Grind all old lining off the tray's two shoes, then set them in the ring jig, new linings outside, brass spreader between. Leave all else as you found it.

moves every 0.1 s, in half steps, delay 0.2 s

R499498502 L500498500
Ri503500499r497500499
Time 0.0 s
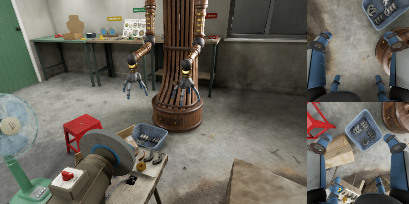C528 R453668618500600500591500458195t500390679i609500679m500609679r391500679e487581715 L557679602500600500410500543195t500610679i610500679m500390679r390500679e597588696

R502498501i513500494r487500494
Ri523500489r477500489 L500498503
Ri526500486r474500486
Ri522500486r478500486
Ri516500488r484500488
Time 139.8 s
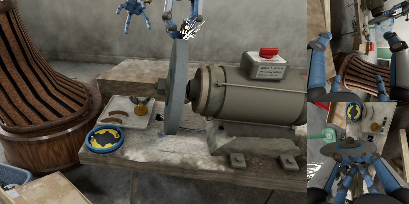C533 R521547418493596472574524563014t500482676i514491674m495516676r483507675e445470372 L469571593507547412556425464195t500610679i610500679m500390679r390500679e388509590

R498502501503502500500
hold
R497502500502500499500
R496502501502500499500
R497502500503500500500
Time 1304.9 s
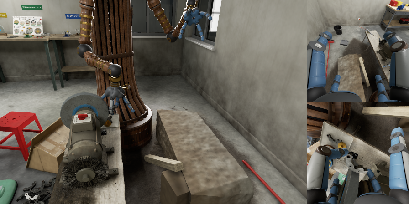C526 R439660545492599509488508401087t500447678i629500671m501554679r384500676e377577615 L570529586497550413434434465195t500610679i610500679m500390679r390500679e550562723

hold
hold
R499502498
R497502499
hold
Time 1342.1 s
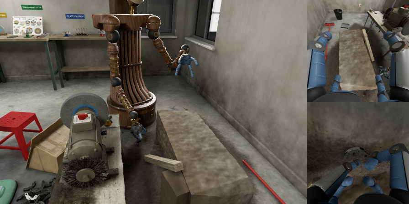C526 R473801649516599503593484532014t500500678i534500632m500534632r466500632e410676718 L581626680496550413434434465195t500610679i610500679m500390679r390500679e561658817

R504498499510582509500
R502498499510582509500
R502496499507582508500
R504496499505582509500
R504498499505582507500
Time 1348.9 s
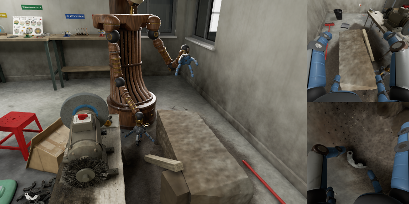C526 R474805648500600500480500402105t500437679i644500659m500562679r353500657e421675714 L581626680496550413434434465195t500610679i610500679m500390679r390500679e561658817

R499518498e526496495
R498518501
hold
R499502498
hold
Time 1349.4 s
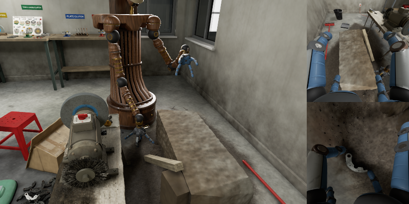C526 R474811648500600500480500402105t500437679i644500659m500562679r353500657e426674712 L581626680496550413434434465195t500610679i610500679m500390679r390500679e561658817

hold
R499500503t500503500i502500498m500497500
Rt500505500m500495500
Rm500495500
Rt500505500m500494500
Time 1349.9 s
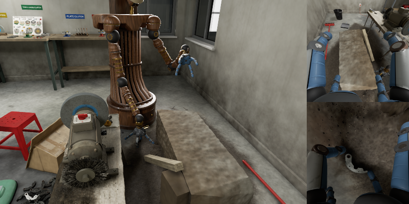C526 R474811648500600500480500402101t500439679i643500660m500560679r353500657e426674712 L581626680496550413434434465195t500610679i610500679m500390679r390500679e561658817

Rt500505500m500494500
Rt500505500m500499500
Rt500501500
Rt500510497i501500499m500484495r502500502
Rt500521493i498500502m500467488r506500505
Rt500529489i494500505m500456482r508500507
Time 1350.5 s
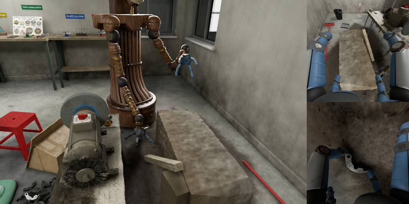C526 R474811648500600500480500402092t500445679i643500660m500557679r354500657e426674712 L581626680496550413434434465195t500610679i610500679m500390679r390500679e561658817

Ri492500506m500458483r508500507
Rt500529489i491500507r508500506
Ri493500505r509500506
Ri493500505r507500505
Ri496500503
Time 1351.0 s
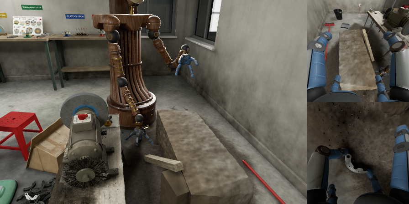C526 R474811648500600500480500402087t500446678i634500667m500553678r365500667e426674712 L581626680496550413434434465195t500610679i610500679m500390679r390500679e561658817

Ri496500502r499500499
Ri499500500
hold
hold
hold
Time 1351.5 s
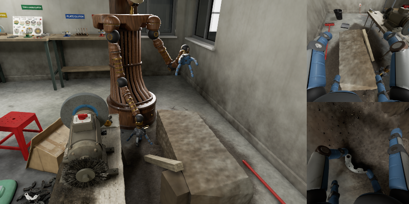C526 R474811648500600500480500402087t500446678i624500674m500553678r376500674e426674712 L581626680496550413434434465195t500610679i610500679m500390679r390500679e561658817

hold
R500482500
R500468500
R500464500
R500466500
R500478500
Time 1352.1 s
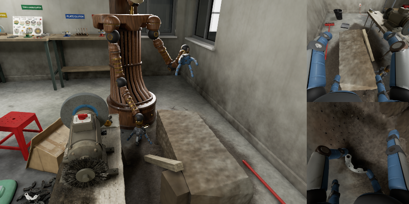C526 R474807648500600500480500402087t500446678i623500675m500554678r377500675e421675715 L581626680496550413434434465195t500610679i610500679m500390679r390500679e561658817

R498492501500500500500
hold
hold
hold
hold
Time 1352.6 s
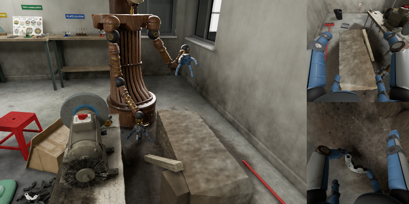C526 R474803648500600500480500402087t500446678i623500675m500554678r377500675e419675716 L581626680496550413434434465195t500610679i610500679m500390679r390500679e561658817

Rr494500496
Ri506500497r495500497
Ri484500508r508500505
Ri484500508r510500505
Ri484500508r511500506
Ri483500506r504500502
Ri483500506
Ri483500505r499500499
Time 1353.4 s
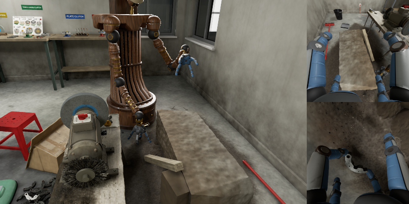C526 R474803648500600500480500402087t500446678i609500682m500554678r389500681e419675716 L581626680496550413434434465195t500610679i610500679m500390679r390500679e561658817

Ri483500504
Ri482500504r498500499
hold
hold
Ri507500498r493500497
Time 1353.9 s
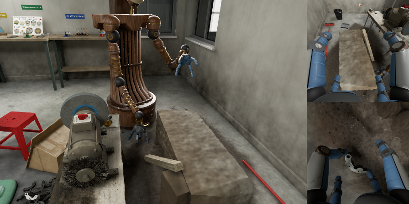C526 R474803648500600500480500402087t500446678i581500690m500554678r392500682e419675716 L581626680496550413434434465195t500610679i610500679m500390679r390500679e561658817

Ri483500501r496500498
Ri482500501r498500499
Ri482500501r502500501
Ri482500500r505500502
Ri482500499
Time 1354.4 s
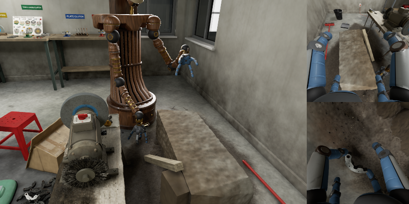C526 R474803648500600500480500402087t500446678i566500691m500554678r387500680e419675716 L581626680496550413434434465195t500610679i610500679m500390679r390500679e561658817

Ri482500498r502500501
Ri482500497r503500501
hold
hold
Ri495500498r494500497
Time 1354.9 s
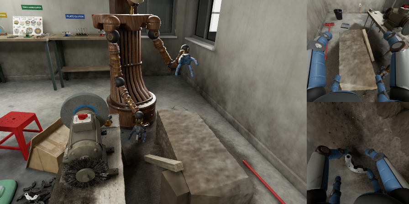C526 R474803648500600500480500402087t500446678i540500689m500554678r394500683e419675716 L581626680496550413434434465195t500610679i610500679m500390679r390500679e561658817

Ri483500495r503500500
Ri483500495r504500501
Ri484500494r508500502
Rr508500502
Ri494500497r507500502
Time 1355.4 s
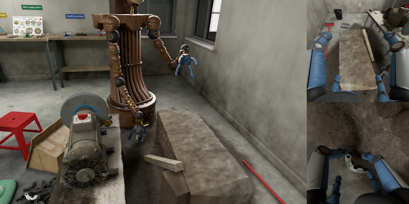C526 R474803648500600500480500402087t500446678i523500684m500554678r396500683e419675716 L581626680496550413434434465195t500610679i610500679m500390679r390500679e561658817

Ri496500497r507500501
hold
hold
Rr497500498
Rr509500501
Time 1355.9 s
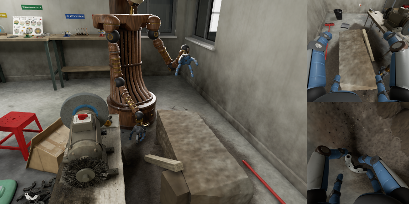C526 R474803648500600500480500402087t500446678i514500679m500554678r406500685e419675716 L581626680496550413434434465195t500610679i610500679m500390679r390500679e561658817

Rr510500501
Rr512500502
Rr509500500
Rr507500500
Rr506500499
hold
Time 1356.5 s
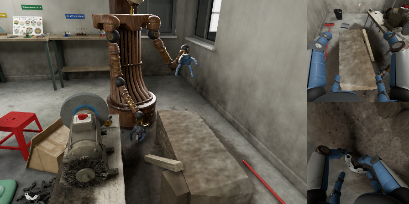C526 R474803648500600500480500402087t500446678i514500679m500554678r420500686e419675716 L581626680496550413434434465195t500610679i610500679m500390679r390500679e561658817

hold
Rr506500499
Rr506500499
Rr506500499
Rr506500499
Rr505500498
Rr505500498
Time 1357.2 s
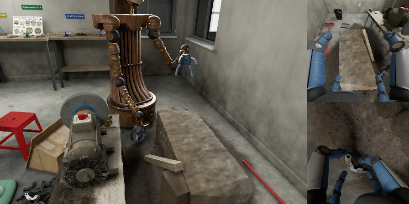C526 R474803648500600500480500402087t500446678i514500679m500554678r430500684e419675716 L581626680496550413434434465195t500610679i610500679m500390679r390500679e561658817

hold
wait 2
Ri493500499r505500498
hold
Rr505500498
Rr504500498
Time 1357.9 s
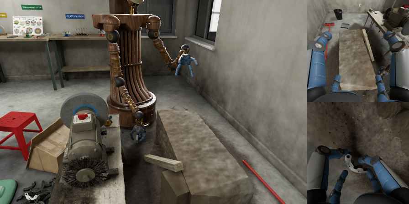C526 R474803648500600500480500402087t500446678i512500679m500554678r438500681e419675716 L581626680496550413434434465195t500610679i610500679m500390679r390500679e561658817

hold
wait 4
Ri494500495
hold
Ri494500495
hold
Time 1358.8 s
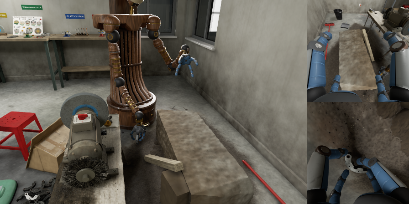C526 R474803648500600500480500402087t500446678i505500675m500554678r443500679e419675716 L581626680496550413434434465195t500610679i610500679m500390679r390500679e561658817

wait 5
Ri494500494
hold
hold
hold
hold
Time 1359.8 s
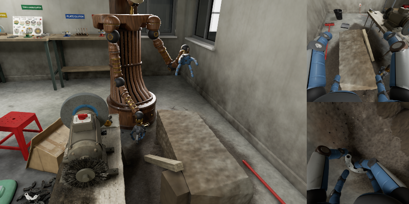C526 R474803648500600500480500402087t500446678i496500667m500554678r443500679e419675716 L581626680496550413434434465195t500610679i610500679m500390679r390500679e561658817

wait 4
R500508500
R500518500
R500522500
R498520501
R500520500
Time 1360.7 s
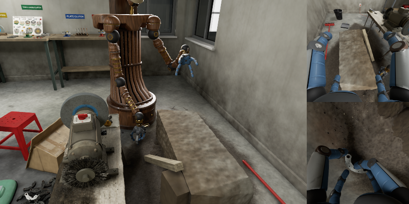C526 R474807648500600500480500402087t500446678i495500666m500554678r443500679e422675714 L581626680496550413434434465195t500610679i610500679m500390679r390500679e561658817

R500520500
R500512500
hold
hold
hold
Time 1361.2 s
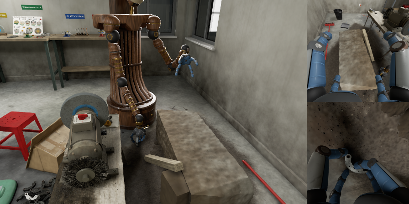C526 R474811648500600500480500402087t500446678i495500666m500553678r443500679e426674712 L581626680496550413434434465195t500610679i610500679m500390679r390500679e561658817

Rt500503498m500486496
Rt500480500m500512501
Rt500479500m500513501
Rt500478500m500515502
Rt500494500m500512500
Rt500505500m500504499
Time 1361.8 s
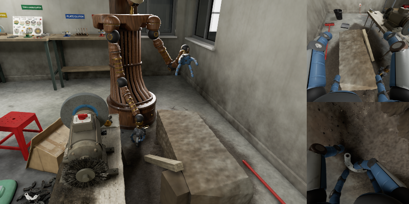C526 R474811648500600500480500402119t500426678i495500666m500564679r443500679e426674712 L581626680496550413434434465195t500610679i610500679m500390679r390500679e561658817

Rt500509500m500501499
Rt500507501m500498500
R500500500
hold
Rt500501500
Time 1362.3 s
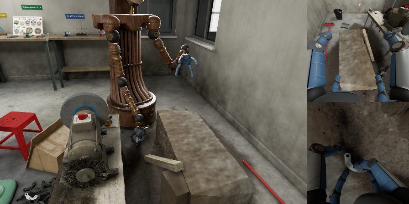C526 R474811648500600500480500402115t500432679i495500666m500567679r443500679e426674712 L581626680496550413434434465195t500610679i610500679m500390679r390500679e561658817

hold
R498496501
R498482501
R500466500500496500500
R497460503500484500500
R491464510499472498500
R483468517499454498500
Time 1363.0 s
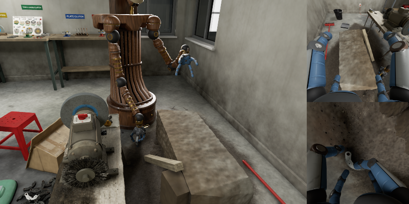C526 R474805648500600500485500401114t500433679i495500666m500567679r443500679e420675715 L581626680496550413434434465195t500610679i610500679m500390679r390500679e561658817

R482472520502442499500
R488484513502460499500
R495496504500486500500
R498500501500498500500
hold
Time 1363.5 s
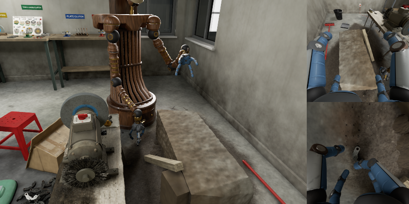C526 R471799652501600500518499402114t500433679i495500666m500567679r443500679e410676718 L581626680496550413434434465195t500610679i610500679m500390679r390500679e561658817

Ri500500501r499500501
Rt500494501i515500509m500506501r492500502
Rt500480503i550500520m500517502r476500504
Rt500469502i585500518m500534501r465500502
Rt500465499i593500506m500536499r456500498
Rt500479498
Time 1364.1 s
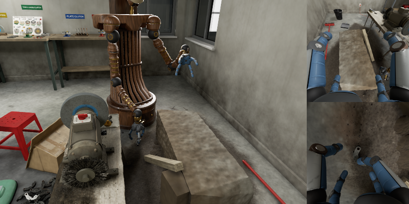C526 R471799652500600500518500402149t500414682i536500685m500583681r422500683e410676718 L581626680496550413434434465195t500610679i610500679m500390679r390500679e561658817

Rt500489498i535500494m500513498
Rt500496499i519500494
Rr498500499
Rt500496499
Rt500500499i501500498m500497500r502500500
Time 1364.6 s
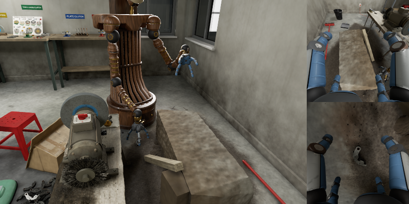C526 R471799652500600500518500402195t500391679i608500680m500610679r391500679e410676718 L581626680496550413434434465195t500610679i610500679m500390679r390500679e561658817

Rt500507501i491500502m500493502r509500502
Rt500526508i483500505m500491503r517500505
Rt500526507i483500504m500490502r517500504
Rt500526506i483500504r517500504
Rt500527503i483500503m500495501r517500503
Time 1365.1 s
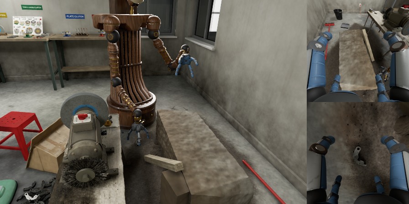C526 R471799652500600500518500402171t500410685i595500683m500601681r405500683e410676718 L581626680496550413434434465195t500610679i610500679m500390679r390500679e561658817

Rt500524501i483500502m500494500r517500502
Rt500518500i483500501m500494500r517500501
Rt500511498i483500500r517500500
Rt500508498i483500500m500495500r517500500
Rt500509497i483500499m500495500r517500499
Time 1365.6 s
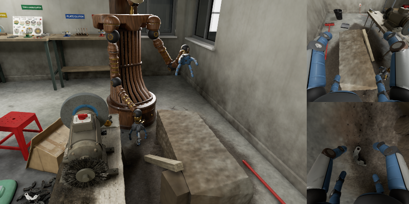C526 R471799652500600500518500402130t500442687i571500685m500591682r429500685e410676718 L581626680496550413434434465195t500610679i610500679m500390679r390500679e561658817

Rt500510496i483500498m500495500r517500498
Rt500510495i483500497m500495499r515500497
Rt500510495i489500497m500500498r506500498
Ri485500496m500495499r508500497
Rt500503498i486500497m500494499r507500497
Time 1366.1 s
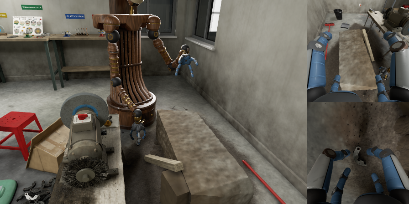C526 R471799652500600500518500402108t500457681i546500683m500585681r452500683e410676718 L581626680496550413434434465195t500610679i610500679m500390679r390500679e561658817

Ri488500498m500493499r507500497
Ri491500499m500494499r505500498
Ri495500499m500495499
hold
hold
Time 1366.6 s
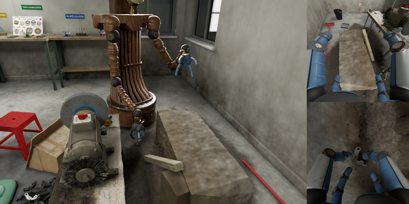C526 R471799652500600500518500402097t500460679i531500680m500577679r460500679e410676718 L581626680496550413434434465195t500610679i610500679m500390679r390500679e561658817

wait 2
R501514502
R501526502
R501530502
R501528502
R502524499500500500500
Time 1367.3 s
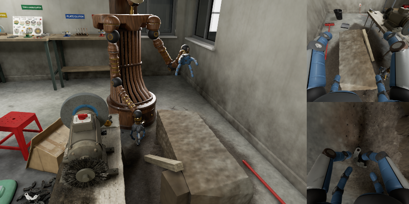C526 R471804652500600500518500402095t500460679i530500679m500575679r460500679e414676717 L581626680496550413434434465195t500610679i610500679m500390679r390500679e561658817

R498522501
R500520500
R500518500
R500510500
hold
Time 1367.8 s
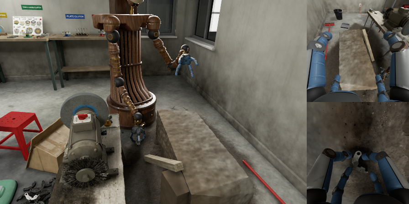C526 R471810652500600500518500402095t500460679i530500679m500575679r460500679e420675715 L581626680496550413434434465195t500610679i610500679m500390679r390500679e561658817

hold
R501498502
R499498503
hold
hold
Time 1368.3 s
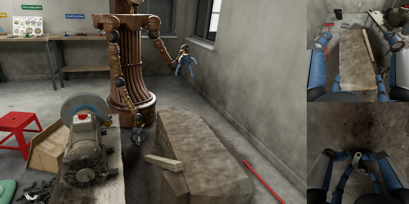C526 R471811652500600500518500402095t500460679i530500679m500575679r460500679e419675715 L581626680496550413434434465195t500610679i610500679m500390679r390500679e561658817

hold
Rt500509502i493500500m500486500r507500501
hold
Rt500509502i493500500m500486500r507500501
Rt500513500i493500500m500487500r507500501
Rt500513499i493500500m499487499r507500500
R500502500t500514498i493499500m499487499r507500500
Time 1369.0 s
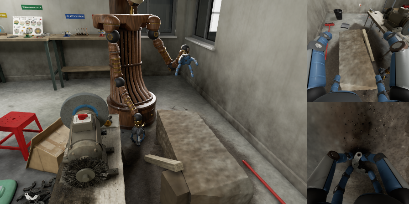C526 R471811653500600500518500402074t500468681i523500679m500562679r467500680e419675715 L581626680496550413434434465195t500610679i610500679m500390679r390500679e561658817

Rt500519493i493497499m498487498r507500500
Rt500524488i493493499m497491498r507500500
Rt500526485i493489499m496497499r508501499
Rt500523486m496500499r509502498
R503504501500498500500t500521486i493489499m495501499r508502498
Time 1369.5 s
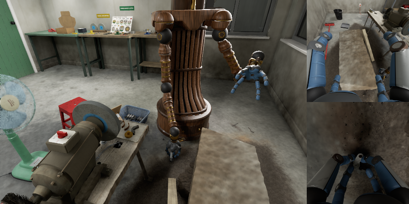C530 R539797520500600500467500406054t500478682i519505681m501552679r472499682e525662600 L648613489453550427425434503195t500610679i610500679m500390679r390500679e699645617

R503504500
hold
R500502500
R500492500
R500480500
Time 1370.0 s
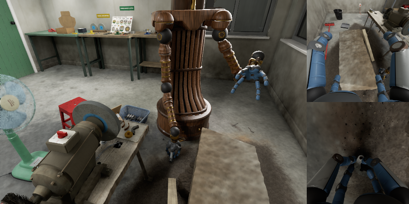C530 R539797520499600500468500405055t500482678i517509682m500557679r473499683e526662600 L648613489453550427425434503195t500610679i610500679m500390679r390500679e699645617

R501470498t500495503i500486500m499494500
R500470500t500491504m498491500
R500480500t500489505i500486500m498489500r507502498
Rt500494503i497491499m495491500r509505498
Rt500502500i495494498m493495499
